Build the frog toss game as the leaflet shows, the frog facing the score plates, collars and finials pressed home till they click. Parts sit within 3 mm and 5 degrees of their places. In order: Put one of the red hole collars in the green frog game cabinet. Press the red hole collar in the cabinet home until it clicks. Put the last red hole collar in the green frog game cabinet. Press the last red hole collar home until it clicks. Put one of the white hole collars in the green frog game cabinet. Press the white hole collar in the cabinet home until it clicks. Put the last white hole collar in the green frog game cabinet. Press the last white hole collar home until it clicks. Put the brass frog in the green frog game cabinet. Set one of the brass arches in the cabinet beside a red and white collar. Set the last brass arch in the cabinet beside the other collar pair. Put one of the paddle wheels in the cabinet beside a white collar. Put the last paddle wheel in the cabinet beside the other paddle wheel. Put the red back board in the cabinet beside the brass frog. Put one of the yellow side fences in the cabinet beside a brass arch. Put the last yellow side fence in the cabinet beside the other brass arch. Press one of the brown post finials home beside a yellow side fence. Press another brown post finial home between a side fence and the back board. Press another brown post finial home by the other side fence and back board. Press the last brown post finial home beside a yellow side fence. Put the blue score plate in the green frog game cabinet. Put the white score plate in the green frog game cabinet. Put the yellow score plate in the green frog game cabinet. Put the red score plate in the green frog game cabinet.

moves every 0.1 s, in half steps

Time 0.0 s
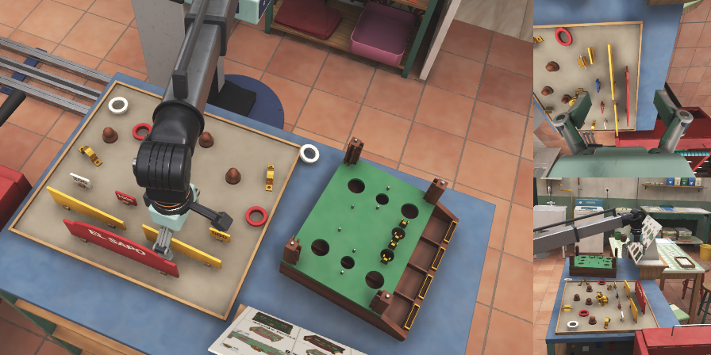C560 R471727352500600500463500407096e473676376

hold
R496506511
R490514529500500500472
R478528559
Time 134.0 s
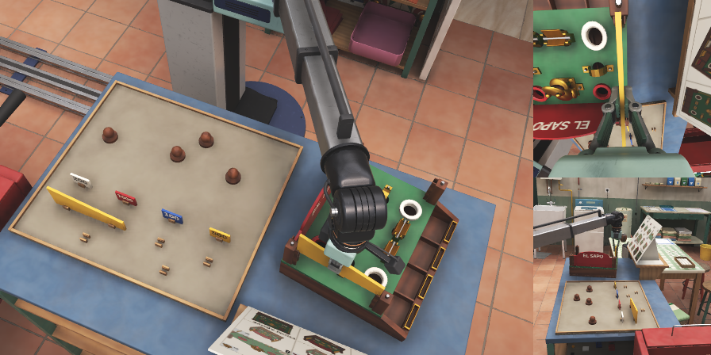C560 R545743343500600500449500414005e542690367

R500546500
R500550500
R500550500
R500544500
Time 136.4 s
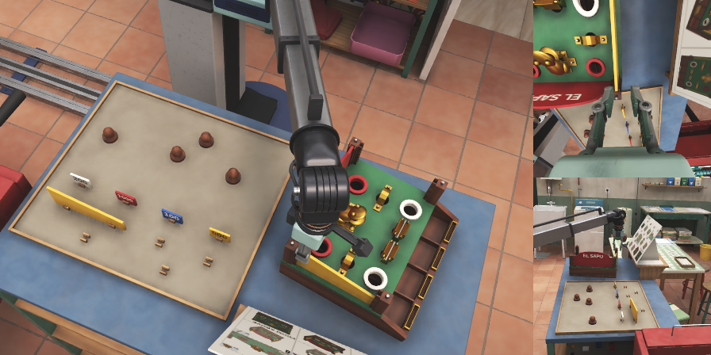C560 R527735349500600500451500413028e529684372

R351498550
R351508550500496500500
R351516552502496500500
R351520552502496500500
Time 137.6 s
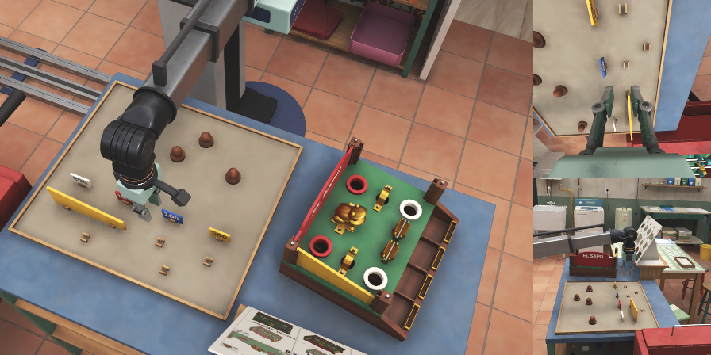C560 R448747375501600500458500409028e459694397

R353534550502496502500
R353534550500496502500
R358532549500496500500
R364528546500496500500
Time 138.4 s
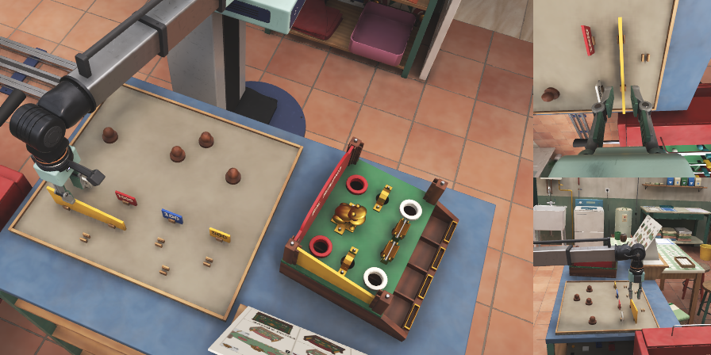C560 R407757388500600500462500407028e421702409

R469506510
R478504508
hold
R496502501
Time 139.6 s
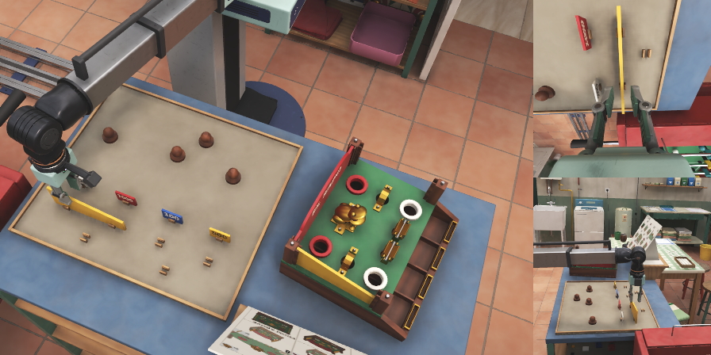C560 R406760388500600500462500407028e419705410

R529548489
R520554492
R511554494
R505550497
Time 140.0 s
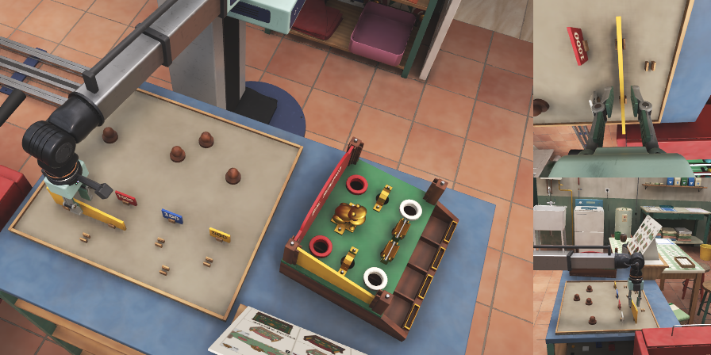C560 R409768387500600500462500407028e422713409

R502542500
R500530500
R500522500
hold
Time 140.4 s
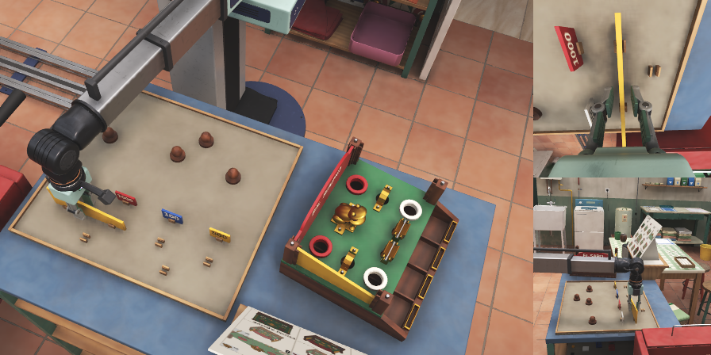C560 R409775387500600500462500407028e422718409

R500506500
hold
R500500500500500500472
hold
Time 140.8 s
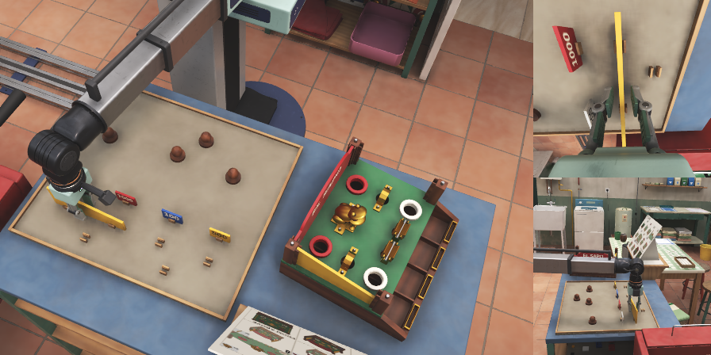C560 R409775387500600500462500407028e422719409

hold
hold
hold
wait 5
R500478500
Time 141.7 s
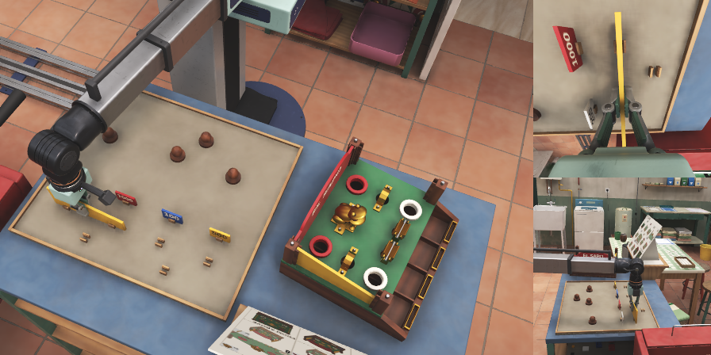C560 R409775387500600500462500407005e422719409

R506452501
R536424505
R570410508
R606408511500502500500
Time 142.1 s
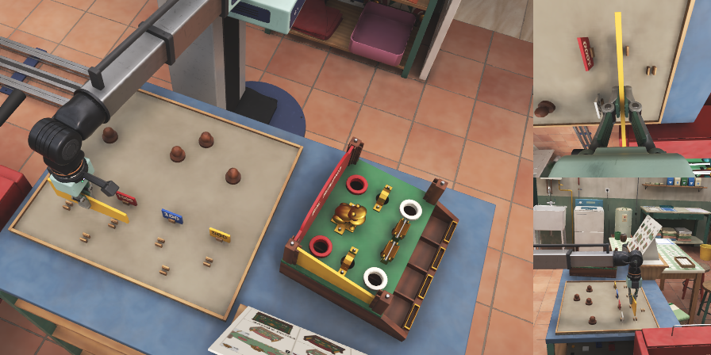C560 R415764388500600500462499407005e427709410

R626416513500504500500
R640426514500504498500
R644432514500504498500
R648438515502504498500
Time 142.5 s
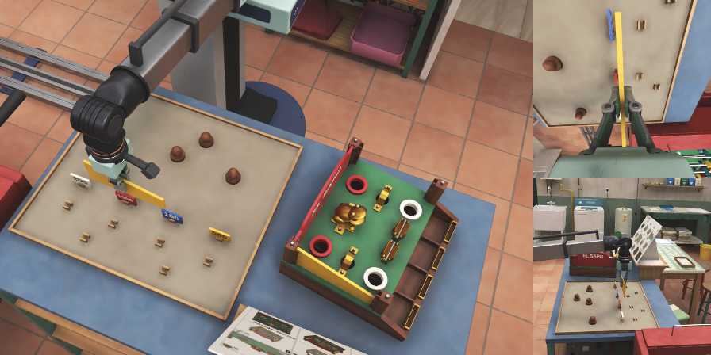C560 R438750390500600499460499408005e448697413

R648442515
R650446514500504500500
R650448514
R652450514500504498500
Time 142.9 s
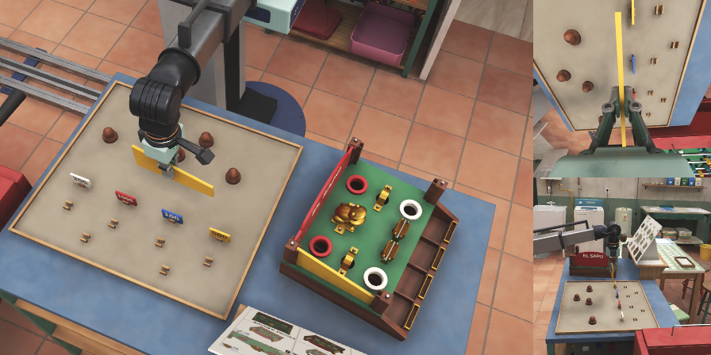C560 R465740393499600500458499409005e472688417

R652450516500504498500
R652452516500504498500
R652452516500504498500
R654456514500504498500
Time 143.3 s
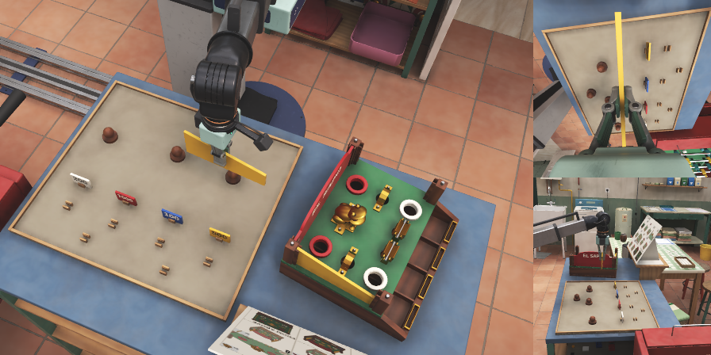C560 R492731396500600500456500410005e495681420

R654458514
R654460514500504500500
R654462514
R656466515500504498500
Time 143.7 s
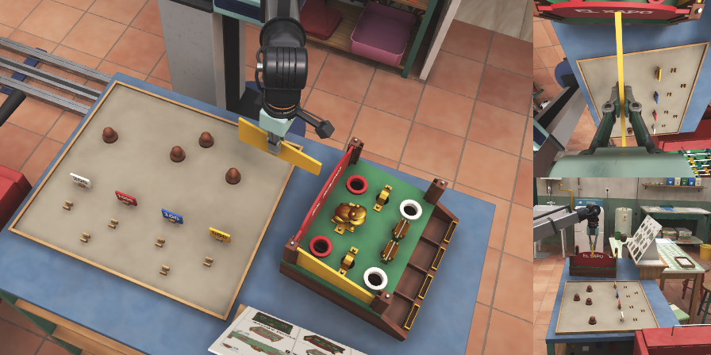C560 R519724399499600500454499411005e519675423

R658470515500504498500
R658474515500504498500
R658480517500504498500
R658492515
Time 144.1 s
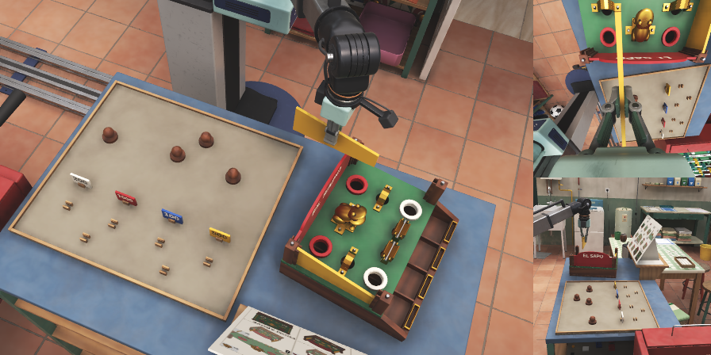C560 R547719402499600500452500412005e543671425

R658506515500504498500
R652528514
R636548513500504500500
R600564510
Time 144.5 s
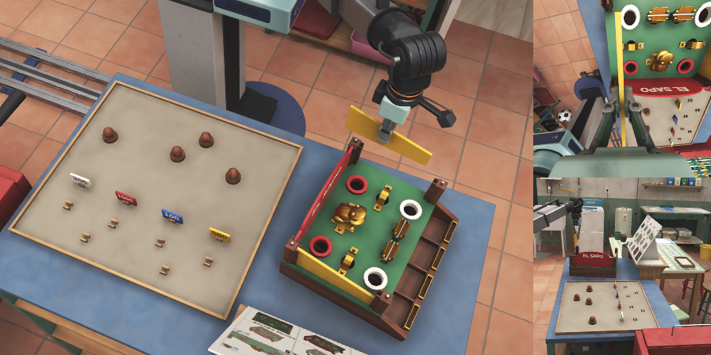C560 R574723405499600500450500414005e566674427

R564568507
R532560504
R514546501
R506532501
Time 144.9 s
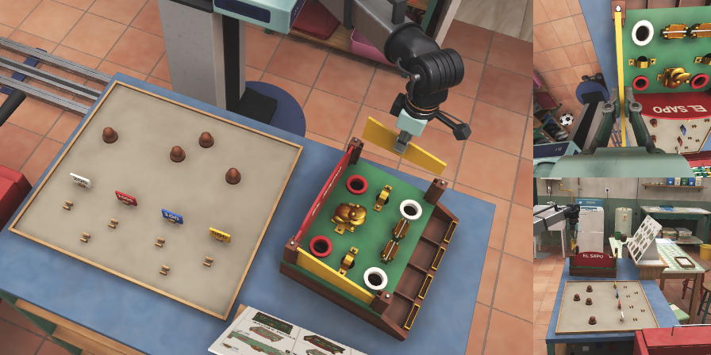C560 R583733406499600500449500414005e574683428

R502522500
R500514500
hold
hold
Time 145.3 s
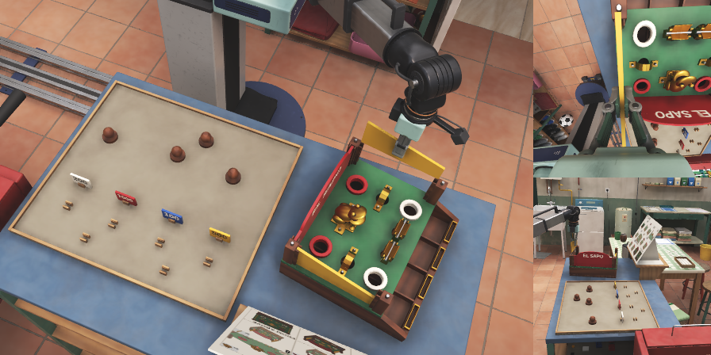C560 R583737406500600500449500414005e574686428

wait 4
R500502500
R500506500
R502508500
R502510500
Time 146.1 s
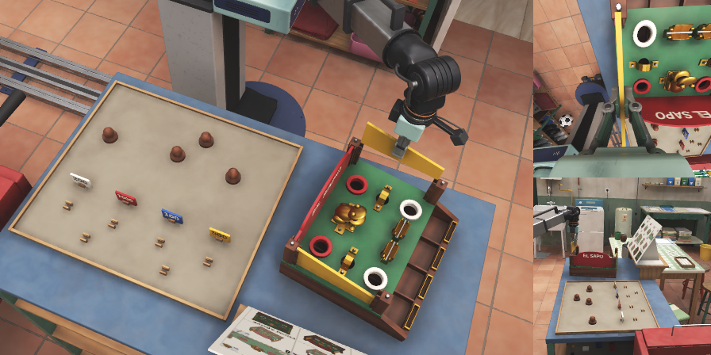C560 R583737406500600500449500414005e574686428

R500510500
R500512500
R500512500
R500512500
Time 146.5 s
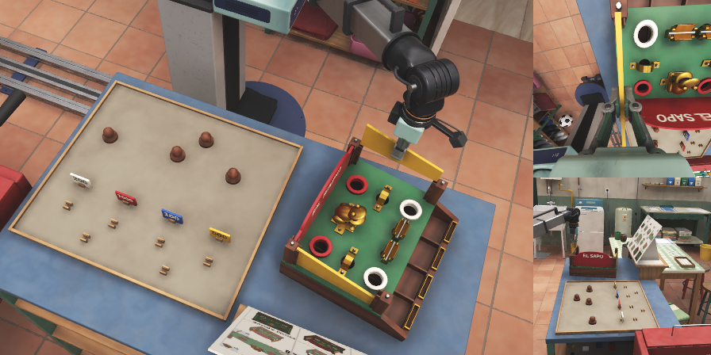C560 R583739406500600500449500414005e574688428

R500510500
R500510500
R500508500
R500506500
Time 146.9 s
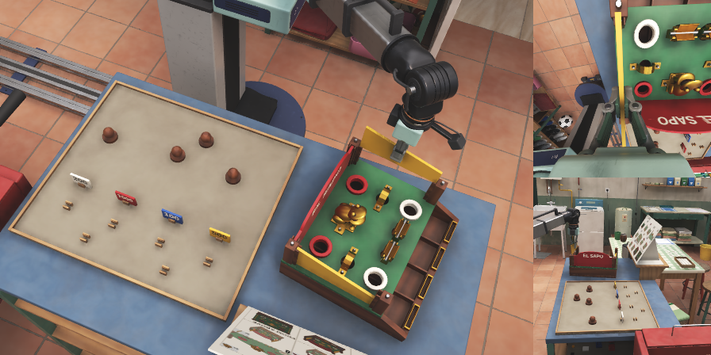C560 R583741406500600500449500414005e574690428

hold
hold
hold
R500510500
R500522500
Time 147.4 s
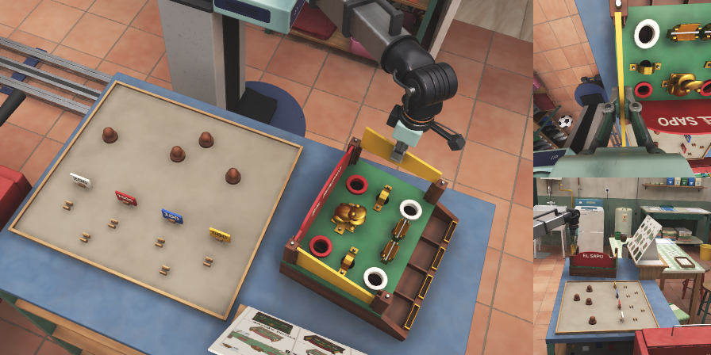C560 R583742406500600500449500414005e574690428

R500536500
R500544500
R500550500
R500550500
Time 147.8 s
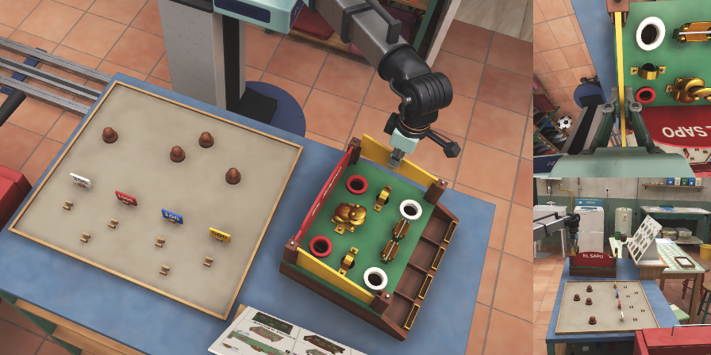C560 R583749406500600500449500414005e574697429

R500544500
R500538500
R500530500
R500522500
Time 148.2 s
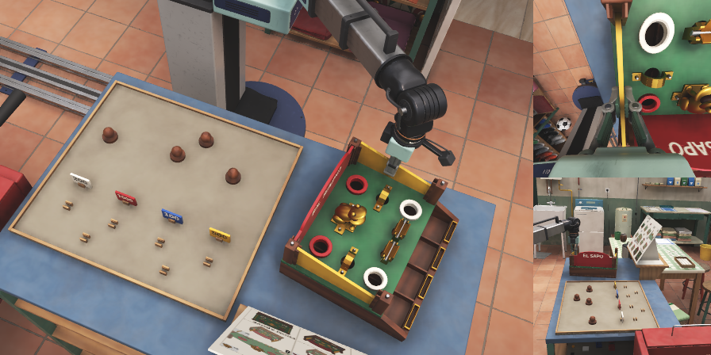C560 R583756406500600500449500414005e574703429

R500516500
R500512500
hold
hold
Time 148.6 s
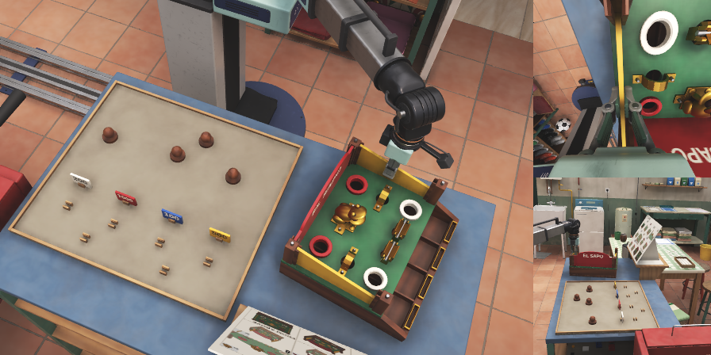C560 R583759406500600500449500414005e574705429

R500504500500500500514
hold
hold
hold
hold
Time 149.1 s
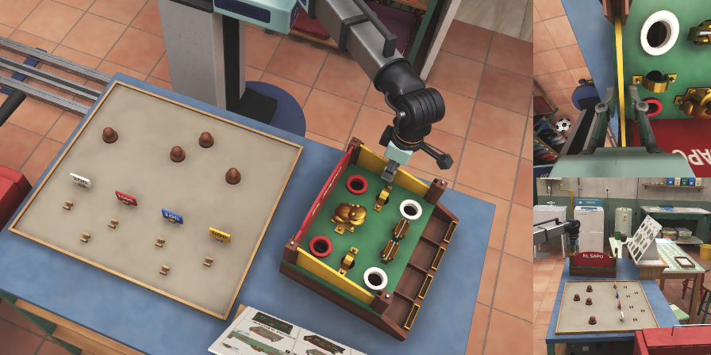C560 R583759406500600500449500414020e574705429

hold
R500486500
R500464500
R498430500
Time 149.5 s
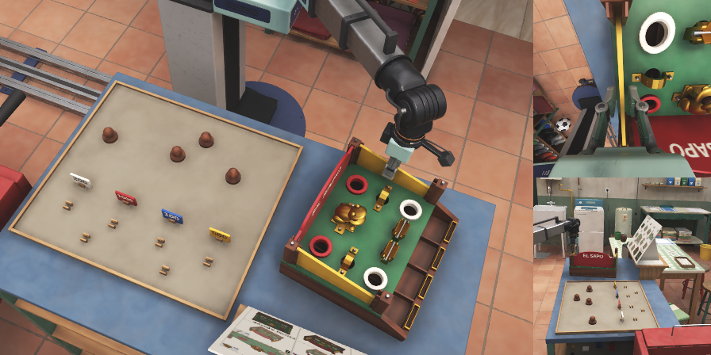C560 R583755406500600500449500414020e574703429

R498396500
R481372502500500500528
R454366505500498500500
R415388508500496500500
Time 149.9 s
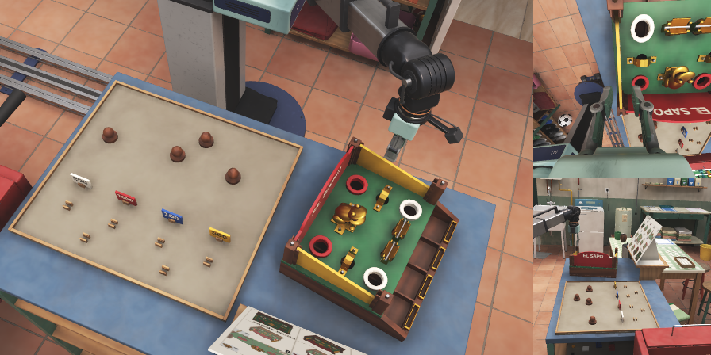C560 R578734406500600500450499414043e571686429

R380426511500494500500
R356470514502494500500
R346506516502492500500
R344530516500492500500
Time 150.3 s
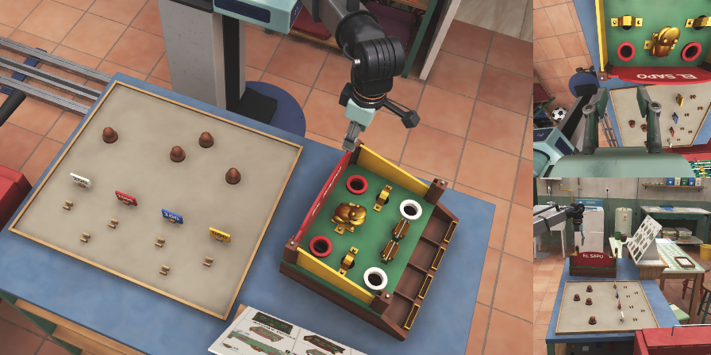C560 R553729408500600500453500411048e551679431

R346546516500492500500
R350556515500494502500
R352562515500494502500
R354568514500494502500
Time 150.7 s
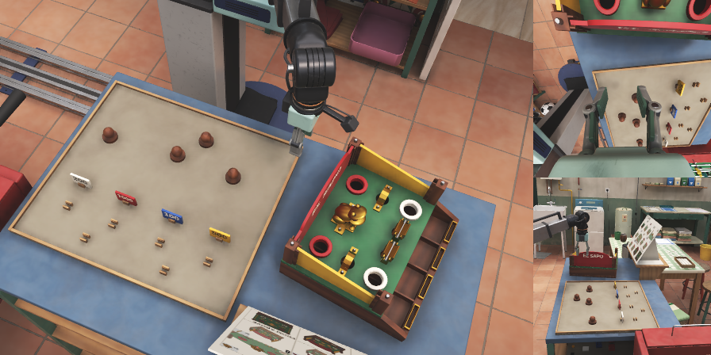C560 R527738411500600500457500410048e528687434

R356572514500494502500
R363580513500494502500
R371586513500494502500
R392586511500494500500
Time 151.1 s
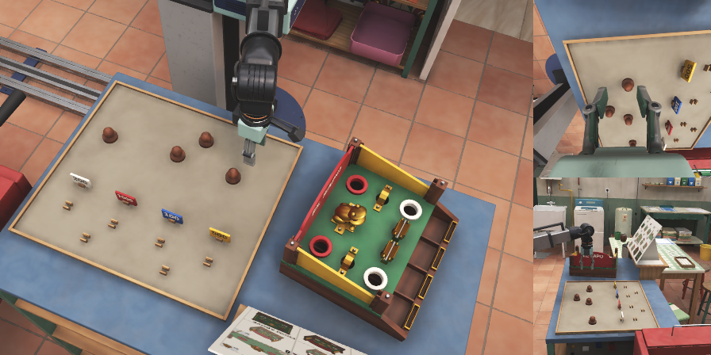C560 R505751413500600500460500408048e507699437

R419578508
R448566506
R469550504500498502500
R484538501
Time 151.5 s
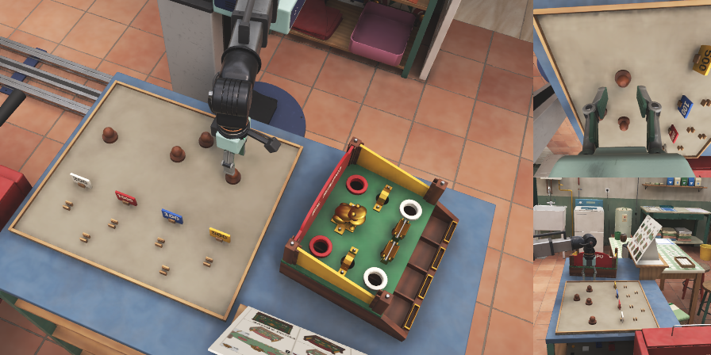C560 R493764414501600500462500407048e497709438

R492526500
R498518500
hold
hold
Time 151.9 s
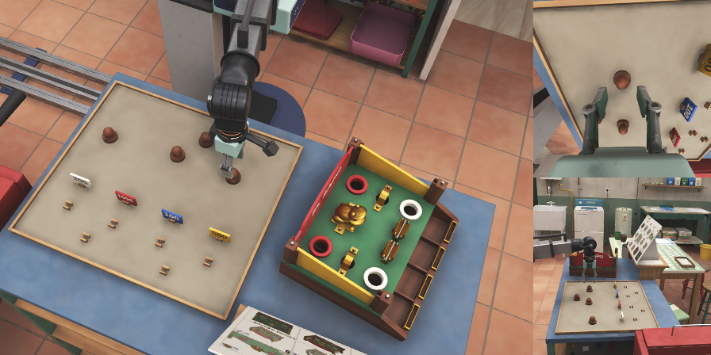C560 R493767414500600500463500407048e497712438

hold
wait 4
R500522500
R500542500
R500554500
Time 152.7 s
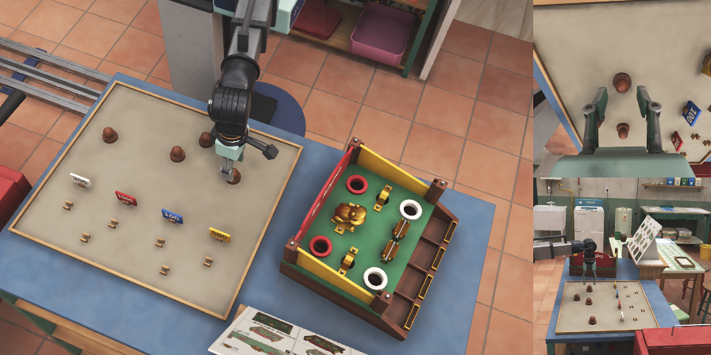C560 R493771414500600500463500407048e497715438

R500550502
R500538502
R500528500
R500516500
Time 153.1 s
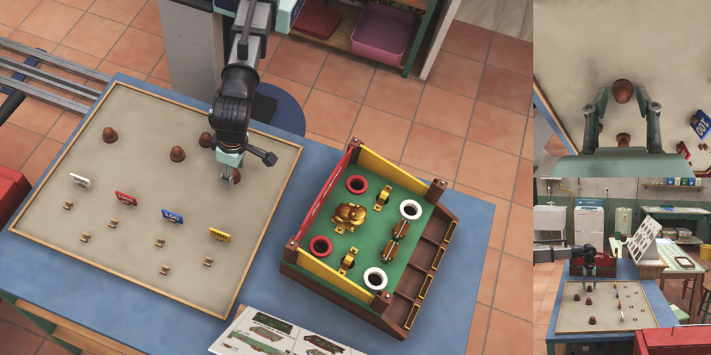C560 R493778414500600500462500407048e497721439

hold
hold
R500500500500500500467
hold
hold
